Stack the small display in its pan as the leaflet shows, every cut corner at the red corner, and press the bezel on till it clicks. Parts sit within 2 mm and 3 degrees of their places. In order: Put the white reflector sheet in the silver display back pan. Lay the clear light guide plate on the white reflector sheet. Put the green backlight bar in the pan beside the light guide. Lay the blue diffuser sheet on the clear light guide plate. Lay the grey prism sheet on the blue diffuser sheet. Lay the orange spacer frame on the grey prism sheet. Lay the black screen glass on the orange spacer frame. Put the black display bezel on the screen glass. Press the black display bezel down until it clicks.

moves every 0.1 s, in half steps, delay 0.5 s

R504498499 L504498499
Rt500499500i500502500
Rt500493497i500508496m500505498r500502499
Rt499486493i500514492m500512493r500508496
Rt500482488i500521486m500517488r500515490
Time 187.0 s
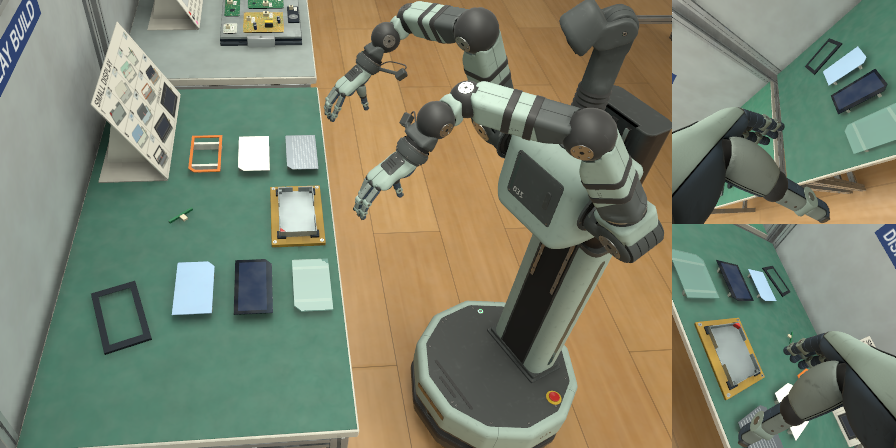C546 R517732569500600500413500451081t513490603i518589604m503590605r489590602e580660544 L530718473500600500587500549081t513510603i518411604m503411605r489410602e618665466

Rt500485488i500516489m500513490r500516489
Rt500492492i500511491m500511492
Rt500496496i500507493r500508493
Ri500506493
Ri500505495m500501499
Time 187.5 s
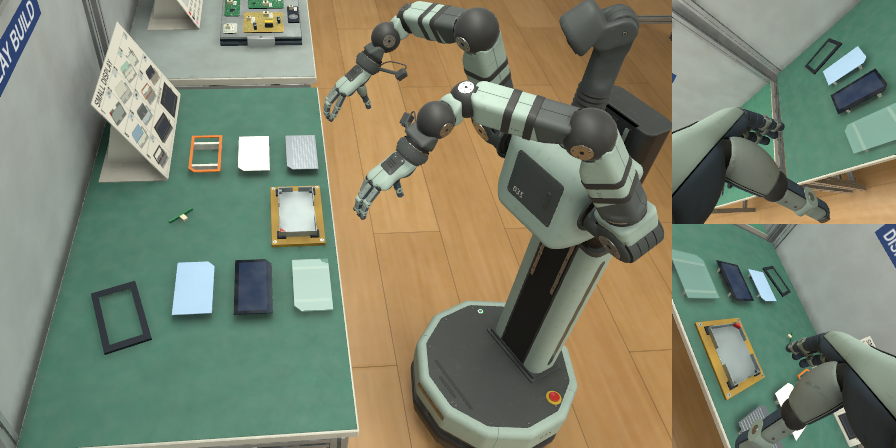C546 R517732569500600500413500451081t512478598i518599599m503600599r489597598e580660544 L530718473500600500587500549081t513510603i518411604m503411605r489410602e618665466

B501499500
Rt499500499i500499499 B503493500
Rt500500499 L502500500 B506484499
B509475499
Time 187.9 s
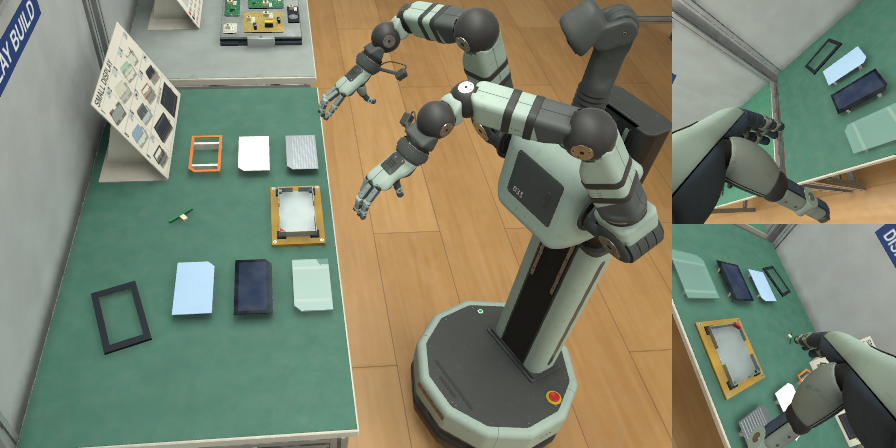C546 R517732569500600500413500451081t512469590i517610592m503610592r489610588e580660544 L530718473500600500587500549081t513510603i518411604m503411605r489410602e618665466

Rt501500500 B512466499
B515458498
B518452498
B520447498
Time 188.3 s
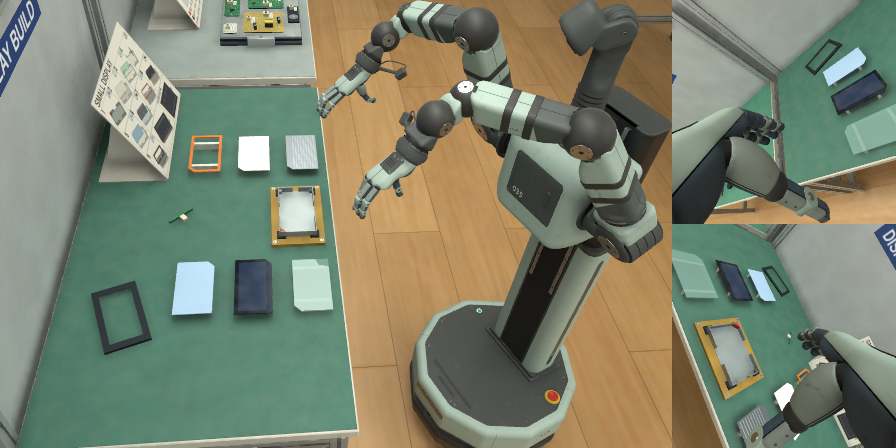C546 R515732570500600500413500451081t512469589i517611589m503610591r489611587e577660546 L528717475500600500587500549081t513510603i518411604m503411605r489410602e616665468

B521444498
Ri500500501 B522441498
B523441498
B522442498
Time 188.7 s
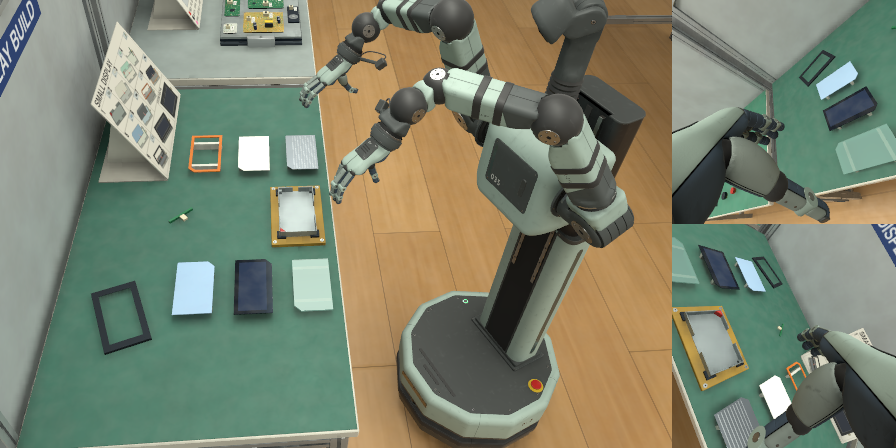C546 R501732584500600500413500452081t513469589i517611589m503610591r489611587e563660559 L513718488500600500588500548081t513510603i518411604m503411605r489410602e601665480

Ri500499500 B521444497
B519448498
B517453498
B515460498
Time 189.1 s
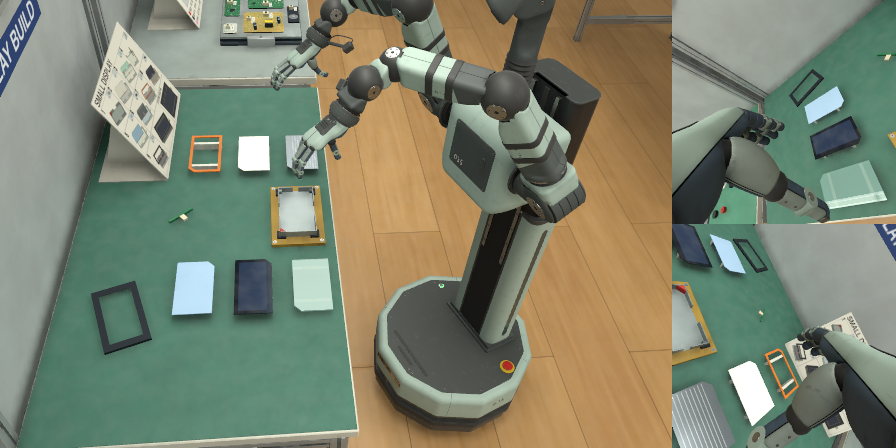C546 R481732602500600500412500452081t513469589i517611590m503610591r489611587e543660577 L492718507500600500588500548081t513510603i518411604m503411605r489410602e581665498

B512468499
B509477499
B505486500
hold
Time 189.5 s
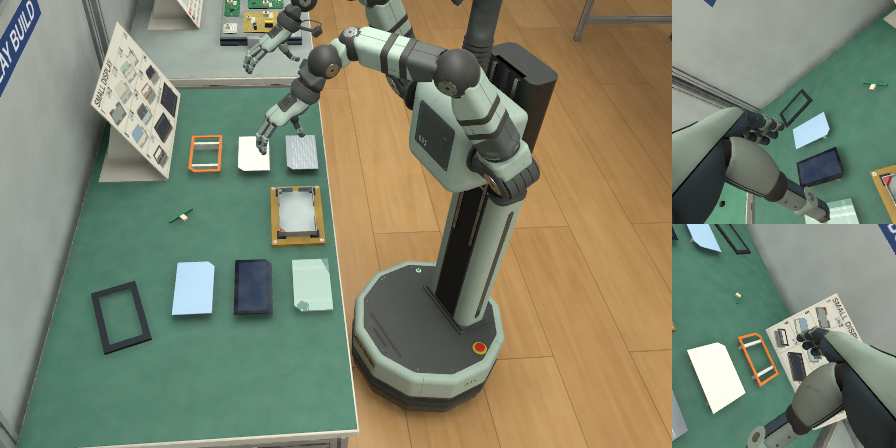C546 R463732620500600500412500453081t513469589i517610590m503610591r489611587e526660593 L474718524500600500588500547081t513510603i518411604m503411605r489410602e562665514

hold
hold
hold
hold
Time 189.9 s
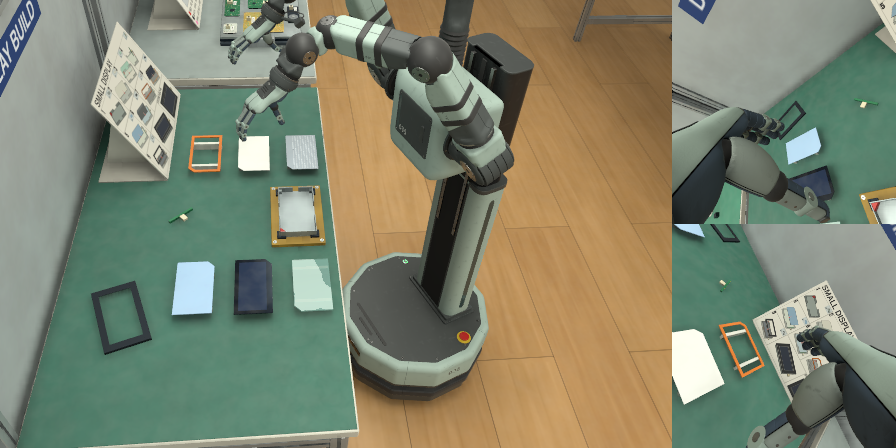C546 R454732628500600500412500453081t513469589i517610590m503610591r489611587e517660601 L465718532501600500588500547081t513510603i518411604m503411605r489410602e554665522

hold
hold
hold
hold
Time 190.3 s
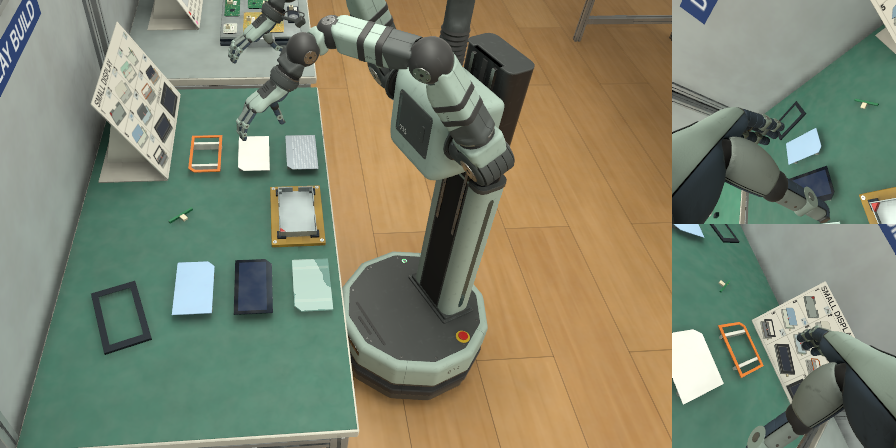C546 R455732627500600500412500453081t513469589i517610590m503610591r489611587e517660601 L466717531500600500588500547081t513510603i518411604m503411605r489410602e554665522

hold
R502512493500502500500t500502502i500498502m500497502r500498502 L511516487500502500500
R502528485501506498500t500503503i500499501m500499501r500496504 L522536474501506498500
R502542475503510497500t500511507i500494504m500496502 L531554459503510497500
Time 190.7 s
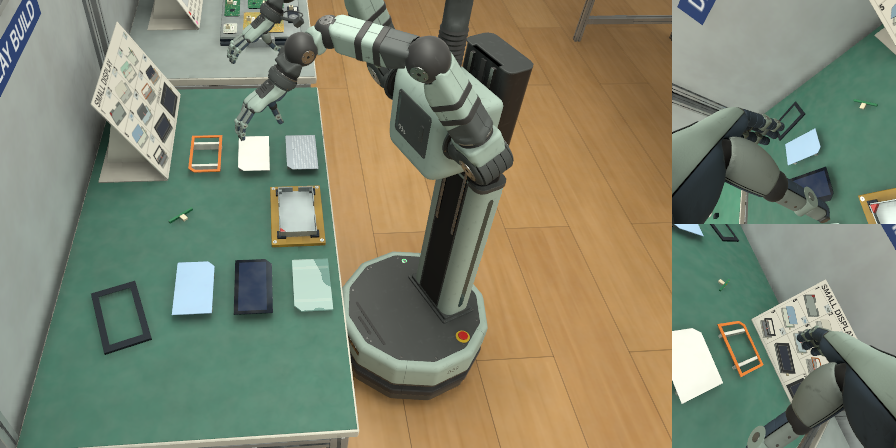C546 R454732627500600500412500453081t513469589i517610590m503610591r489611587e517660601 L465718532500600500588500547081t513510603i518411604m503411605r489410602e554665522

R502552468503512497500t500502502i500498502m500498502r500499501 L537564450503512497500
R504562466501514496500t500504503i500496502m500497501r500499501 L542572446501512496500
R502570467501516496500t500515508i500491505m500494503 L544576446501512496500
R501574465503516495500t500498498i501500500m500500501 L544578446501514496500
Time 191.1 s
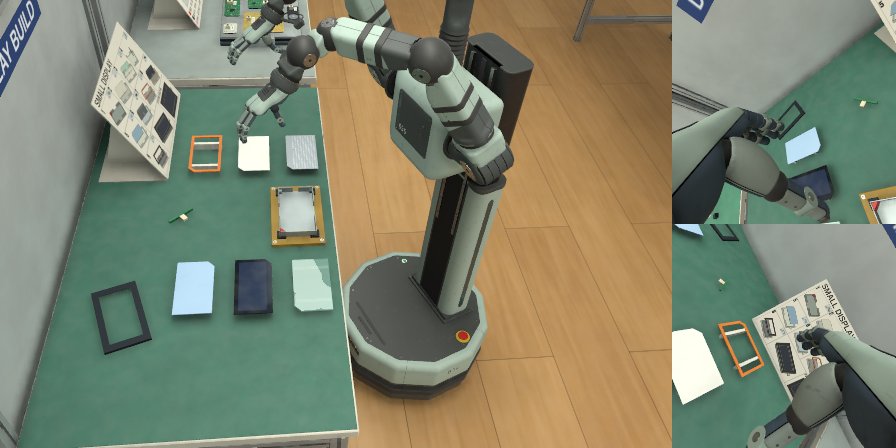C546 R454735626501600500411501455081t513470590i517609591m503609592r489609589e516661599 L467721529501600500589499545081t513510603i518411604m503411605r489410602e555665517

R503572462503516495500t500504502i500497502m500498501e474544445 L544576444503514495500
R503572462503516495500t500490494i500505497m500503499e476548444 L546576443503514495500
R503574462503516495500e481542457 L544578444503514495500
R501574465501516496500e489530472 L544578444501514496500
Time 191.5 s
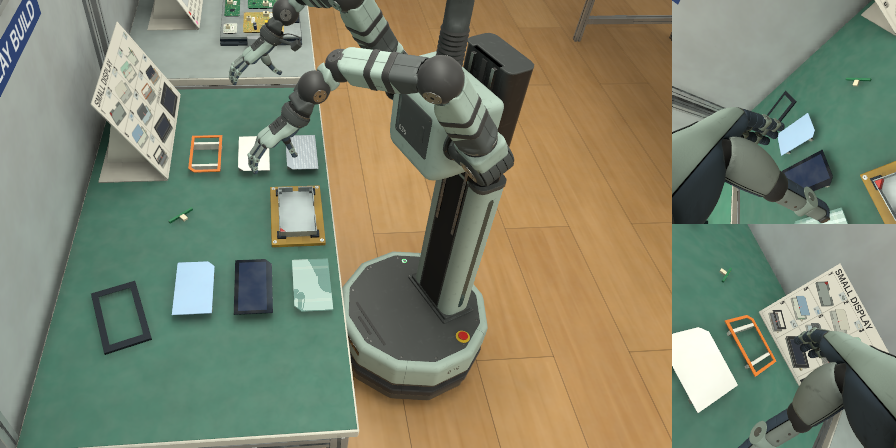C546 R454749619504600501407504464081t513477596i517603594m503605594r489607591e511666590 L475737518504600501593496537081t513510603i518411604m503411605r489410602e558666501

R502574467501516496500e489524482 L544576446501512496500
R502574467501514496500i500501500e486522487 L544576446501512496500
R500570469501512496500e482522492 L542576446501514496500
R500564477501510498500e477522498 L539572449501514496500
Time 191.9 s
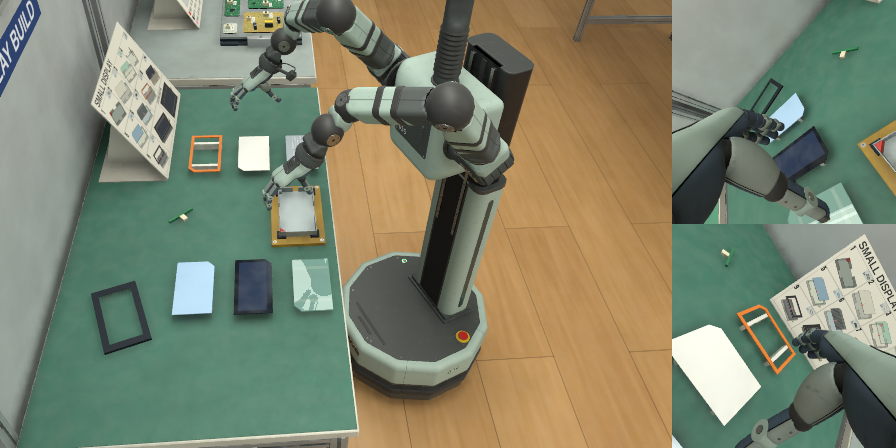C546 R454765611509600503403509476081t513475594i518604594m503606595r489607591e507675580 L484754506508600502596492527081t513510603i518411604m503411605r489410602e561671486

R502554485502508500500e476520502 L534564454501512498500
R502540493500504500500e477516506 L531552466501508498500
R502528500e482514509 L523538476500506498500
R502516501e489510505 L511518487
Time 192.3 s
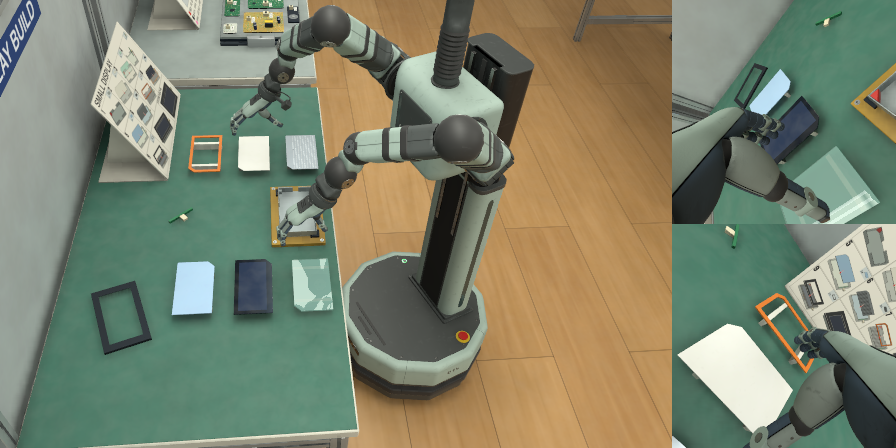C546 R454781603513599502402513486081t513472592i518606593m503607594r489607591e503680577 L494771493512599502598488517081t513510603i518411604m503411605r489410602e565680473

R501504504500500500500 L503504497
R500498502
L502500501
hold
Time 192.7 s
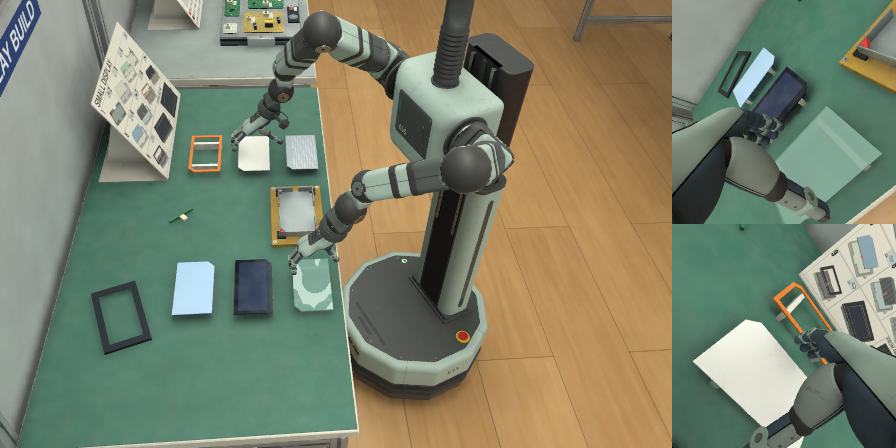C546 R455791601514599502401514490081t513472592i518606593m503607594r489607591e499683579 L500783485514599502599486510081t513510603i518411604m503411605r489410602e569687465

hold
hold
R502498501 L502496501
hold
hold
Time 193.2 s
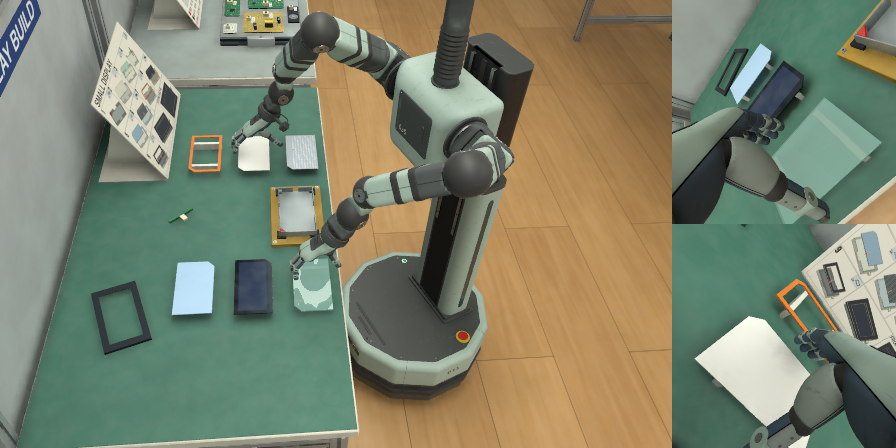C546 R454792601514599502401514490081t513472592i518606593m503607594r489607591e498683579 L500784484514599501599486510081t513510603i518411604m503411605r489410602e569688464

R500498502
hold
R501504504
R501512504e488506509
R500518502e483506515
R502520501498500500500e483508515
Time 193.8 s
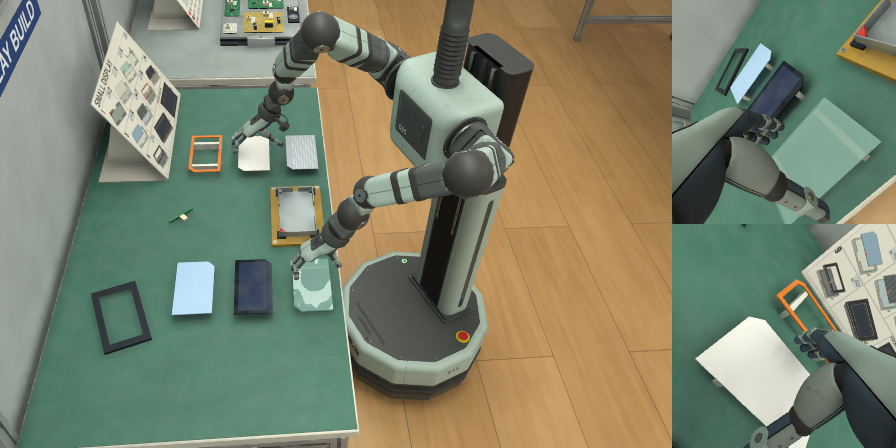C546 R454791601514599502401514490081t513472592i518606593m503607594r489607591e499683579 L500784484514599501599486510081t513510603i518411604m503411605r489410602e569688464

R505518503e484508510
R505512503
R502506501
hold
hold
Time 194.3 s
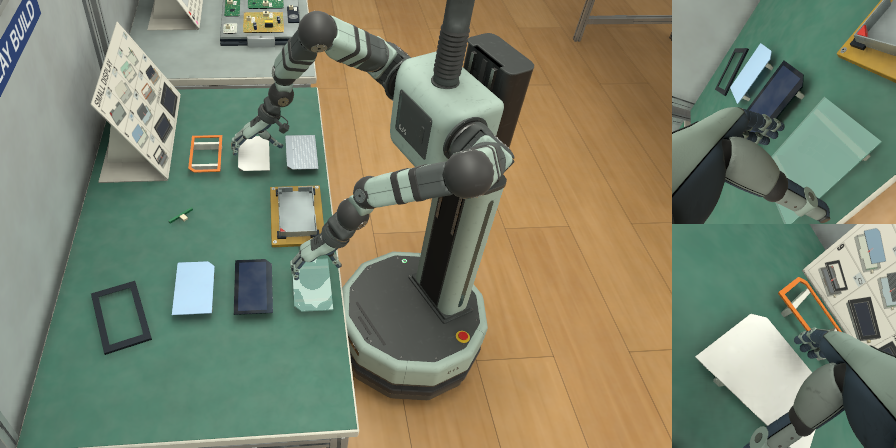C546 R454794601514599501401514490081t513472592i518606593m503607594r489607591e496684582 L500784484514599501599486510081t513510603i518411604m503411605r489410602e569688464

R502500501
hold
Lt500501500i500499500
Lt500506498i500493497m500496498r500498499
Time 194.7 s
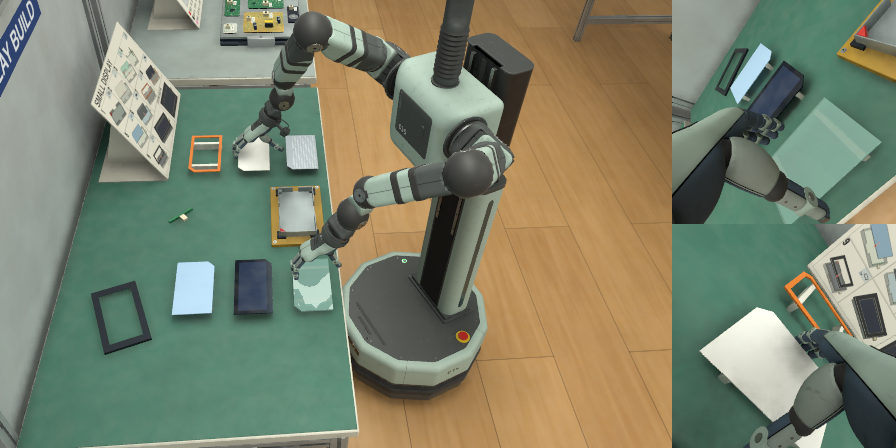C546 R455797601514599501401514490081t513472592i518606593m503607594r489607591e494685582 L500784484514599501599486510081t513510603i518411604m503411605r489410602e569688464

Lt499513493i500487493m500489494r500493496
Lt500518488i500482488m500484490r500486491
Lt499515488i500485488m500484488r500484489
Lt499509492i500489491r500489492
Lt498504496i500493494m500493495r500492494
Lt501502498i500497497m500497498r500495496
hold
